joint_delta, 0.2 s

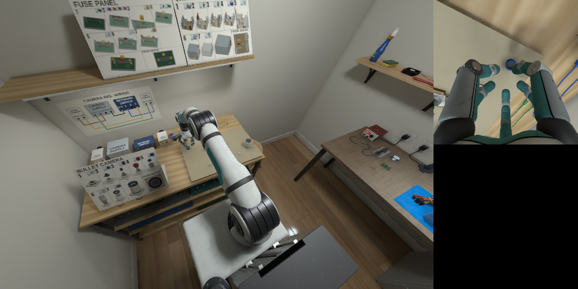R joints -2 70 57 0 53 35, 750 26 94, -1 0 -100, 84 -55 -1, 45, tips 0 -31 147, 29 -9 147, 18 25 147, -18 25 146, -29 -9 146. Torso joints 861. Base. Camera 13 153 952, 56 -29 -78, -45 -89 0

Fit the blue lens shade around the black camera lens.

R493515472501507471499t500501500i500500500m500500500r500500500l500500500 B500500500
